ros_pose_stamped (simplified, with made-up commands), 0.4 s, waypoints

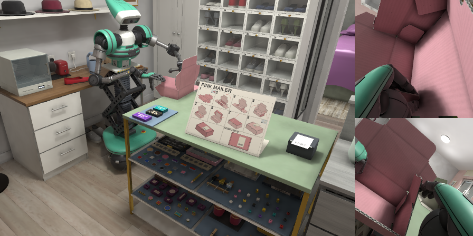R 522 -127 927, 65 9 -75, 75 11 66, 96, tips 15 -23 117, 21 117 118, 4 117 119, -13 117 115, -28 112 96. L 622 82 866, 43 2 -90, -47 86 -21, 0, tips 10 -40 122, 17 -52 124, 4 -52 125, -13 -52 122, -29 -54 110. Base. Camera 1798 -1556 1594, -55 71 -44, 79 62 3
right_pose: {position: {x: 0.5218, y: -0.1273, z: 0.9269}, orientation: {x: 0.612, y: 0.708, z: 0.266, w: 0.230}}
right_gripper: {position: 0.0960}
right_thumb: {thumb_x: 0.0154, thumb_y: -0.0230, thumb_z: 0.1169}
right_index: {index_x: 0.0210, index_y: 0.1165, index_z: 0.1175}
right_middle: {middle_x: 0.0036, middle_y: 0.1170, middle_z: 0.1193}
right_ring: {ring_x: -0.0129, ring_y: 0.1173, ring_z: 0.1151}
right_little: {little_x: -0.0276, little_y: 0.1125, little_z: 0.0964}
left_pose: {position: {x: 0.6215, y: 0.0820, z: 0.8656}, orientation: {x: -0.263, y: 0.939, z: -0.052, w: 0.215}}
left_gripper: {position: 0.0000}
left_thumb: {thumb_x: 0.0100, thumb_y: -0.0401, thumb_z: 0.1221}
left_index: {index_x: 0.0167, index_y: -0.0520, index_z: 0.1240}
left_middle: {middle_x: 0.0041, middle_y: -0.0520, middle_z: 0.1250}
left_ring: {ring_x: -0.0127, ring_y: -0.0523, ring_z: 0.1221}
left_little: {little_x: -0.0290, little_y: -0.0544, little_z: 0.1103}
base: {forward: 0.0000, left: 0.0000, turn_left: 0.000}

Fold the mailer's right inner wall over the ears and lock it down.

right_pose: {position: {x: 0.5652, y: -0.1056, z: 0.9317}, orientation: {x: 0.643, y: 0.716, z: 0.202, w: 0.182}}
right_thumb: {thumb_x: 0.0148, thumb_y: -0.0225, thumb_z: 0.1169}
right_index: {index_x: 0.0223, index_y: 0.1173, index_z: 0.1172}
right_middle: {middle_x: 0.0044, middle_y: 0.1168, middle_z: 0.1190}
right_ring: {ring_x: -0.0126, ring_y: 0.1180, ring_z: 0.1150}
right_little: {little_x: -0.0279, little_y: 0.1138, little_z: 0.0957}
left_pose: {position: {x: 0.6204, y: 0.0830, z: 0.8465}, orientation: {x: -0.266, y: 0.941, z: -0.052, w: 0.205}}
left_thumb: {thumb_x: 0.0189, thumb_y: -0.0703, thumb_z: 0.1068}
left_index: {index_x: 0.0197, index_y: -0.0365, index_z: 0.1170}
left_middle: {middle_x: 0.0047, middle_y: -0.0435, middle_z: 0.1206}
left_ring: {ring_x: -0.0115, ring_y: -0.0460, ring_z: 0.1197}
left_little: {little_x: -0.0272, little_y: -0.0503, little_z: 0.1094}
base: {forward: 0.0001, left: 0.0000, turn_left: 0.000}
